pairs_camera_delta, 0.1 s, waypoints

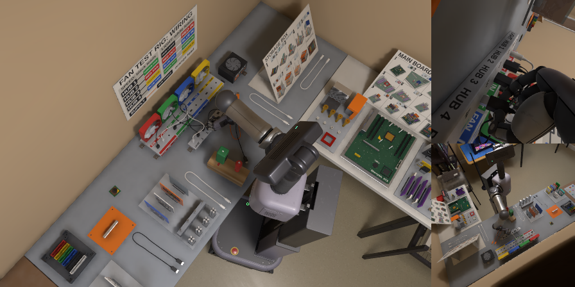R -37 -109 1760, -72 -30 63, -61 71 -35, 4, tips 11 28 91, 15 51 93, 6 38 52, -9 36 47. Base. Camera 2443, 5 -36 -93

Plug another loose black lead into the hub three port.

position x=+0 y=+0 z=+1 rotation rx=-0.1 ry=+0.1 rz=+0.0 grip=-4 thumb thumb_x=+9 thumb_y=+32 thumb_z=-27 index index_x=+9 index_y=-30 index_z=-33 middle middle_x=+0 middle_y=+0 middle_z=+0 ring ring_x=+0 ring_y=+0 ring_z=+0 | base forward=+0 left=+0 turn_left=+0.0
